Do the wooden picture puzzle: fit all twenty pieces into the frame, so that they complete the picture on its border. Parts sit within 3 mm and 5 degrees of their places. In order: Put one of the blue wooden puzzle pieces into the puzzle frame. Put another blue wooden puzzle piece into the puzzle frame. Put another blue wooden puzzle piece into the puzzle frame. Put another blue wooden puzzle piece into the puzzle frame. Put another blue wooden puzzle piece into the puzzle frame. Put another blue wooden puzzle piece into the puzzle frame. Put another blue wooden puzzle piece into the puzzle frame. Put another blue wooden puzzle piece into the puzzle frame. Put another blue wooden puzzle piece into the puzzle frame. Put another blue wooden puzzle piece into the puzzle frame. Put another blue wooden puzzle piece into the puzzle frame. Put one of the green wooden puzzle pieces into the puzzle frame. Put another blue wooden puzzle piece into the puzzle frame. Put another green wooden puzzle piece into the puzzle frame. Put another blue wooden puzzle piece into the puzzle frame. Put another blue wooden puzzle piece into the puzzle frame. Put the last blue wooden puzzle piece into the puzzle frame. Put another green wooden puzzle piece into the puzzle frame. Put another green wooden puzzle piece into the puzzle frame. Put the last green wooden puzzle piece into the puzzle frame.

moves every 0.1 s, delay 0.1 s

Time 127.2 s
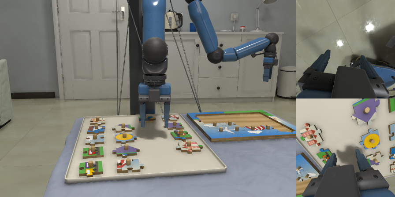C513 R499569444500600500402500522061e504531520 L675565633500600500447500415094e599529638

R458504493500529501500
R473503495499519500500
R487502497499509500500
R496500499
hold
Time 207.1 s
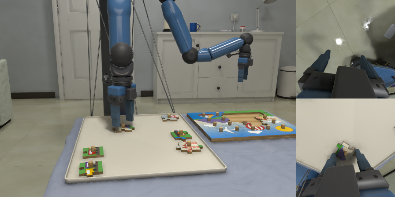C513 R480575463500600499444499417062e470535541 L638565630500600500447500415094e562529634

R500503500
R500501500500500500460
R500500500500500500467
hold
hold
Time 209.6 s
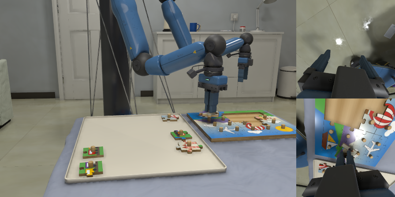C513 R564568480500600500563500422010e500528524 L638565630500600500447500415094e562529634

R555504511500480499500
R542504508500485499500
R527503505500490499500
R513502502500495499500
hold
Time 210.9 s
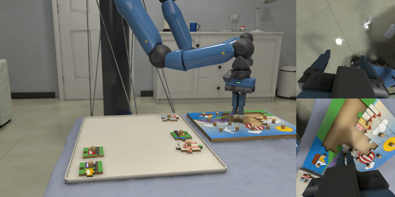C513 R584572484501600500581499441010e513521522 L638565630500600500447500415094e562529634

R500506500
R500505500
R500504500
hold
hold
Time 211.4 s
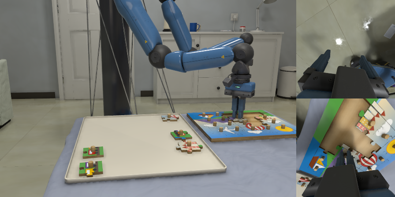C513 R584574484501600500581499441010e513521522 L638565630500600500447500415094e562529634

hold
R499502500
R499505500500501500500
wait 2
R500500500500500500510
hold
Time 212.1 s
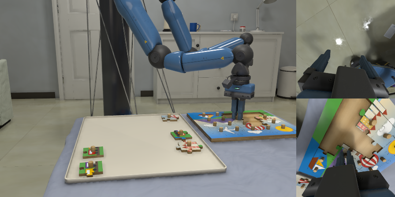C513 R584576484501600500580499440010e513521522 L638565630500600500447500415094e562529634

hold
hold
hold
hold
R500494500500508500540
R499488500500517500540
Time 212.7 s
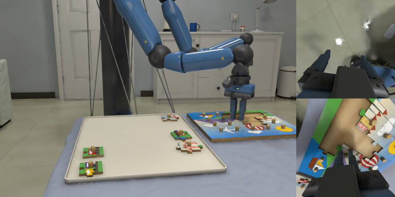C513 R584575484501600500577499436035e513521522 L638565630500600500447500415094e562529634

R494486501500528500527
R487488501500538500500
R478491502501544500500
R470494504501547500500
R465496504500548500500
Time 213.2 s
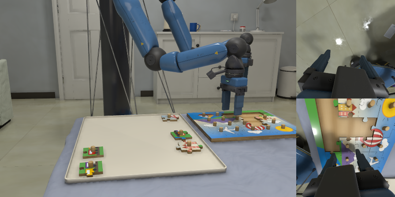C513 R575569485501600500515500401062e506526524 L638565630500600500447500415094e562529634

R463497504500548501500
R463498504501548501500
R463498504500548500500
R463499504500548500500
R462500504500548500500
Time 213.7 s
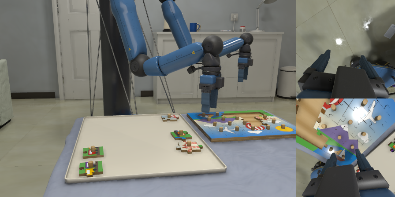C513 R554568488501600499430500429062e490532531 L638565630500600500447500415094e562529634

R463501505500547500500
R463502504500548500500
R463502504500548500500
R463503504501547500500
R465504504501545500500
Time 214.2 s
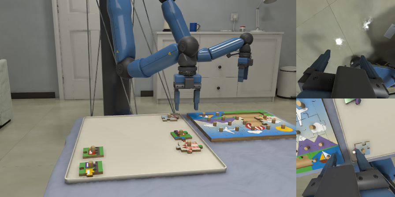C513 R533569490501600500401501512062e475535540 L638565630500600500447500415094e562529634

R467504504501542501500
R475504503500532501500
R484504502500521501500
R492502501500511501500
hold
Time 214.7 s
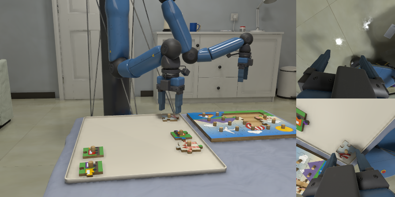C513 R521571491500600500421500561062e468536546 L638565630500600500447500415094e562529634

R500500500500500500500
hold
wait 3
R500508500500500500460
R500515500500500500460
R499513500500500500460
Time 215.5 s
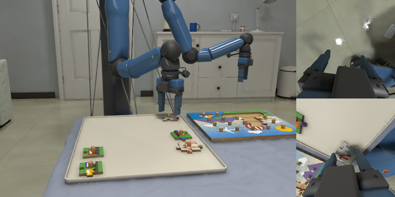C513 R521574491499600500421499561062e468536547 L638565630500600500447500415094e562529634

R500507499
R500503500500500500460
R500500500500500500460
R500499500500500500473
hold
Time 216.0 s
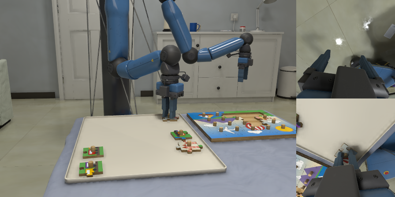C513 R521576491499600500421499561011e467536547 L638565630500600500447500415094e562529634

hold
hold
R500500500
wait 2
R500492500500492500500
R501484500500482500500
R508482498499471499500
R516485496499461499500
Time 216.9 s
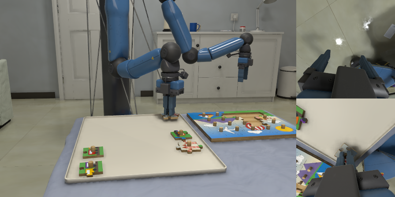C513 R522572491500600500411500545010e469536546 L638565630500600500447500415094e562529634

R528489493499455500500
R538493491499453500500
R543496490500452500500
R546497489501452500500
R547497489501452501500
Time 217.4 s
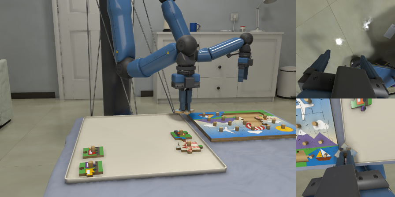C513 R538568487501600499405500468010e480535536 L638565630500600500447500415094e562529634

R546497489500451501500
R546498489500451500500
R546499489500452499500
R546500489500452499500
R546501489500451499500
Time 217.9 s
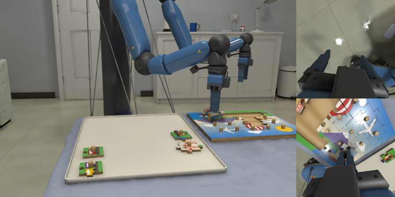C513 R564567481499600500469500405010e500528524 L638565630500600500447500415094e562529634

R546502489499451499500
R546502489499452499500
R545503490500454499500
R541504490500457499500
R531504492500467499500
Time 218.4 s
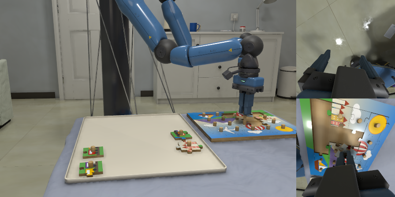C513 R590568475500600500558501418010e521514515 L638565630500600500447500415094e562529634

R520503495499479499500
R509501497499489499500
R502500499
hold
hold
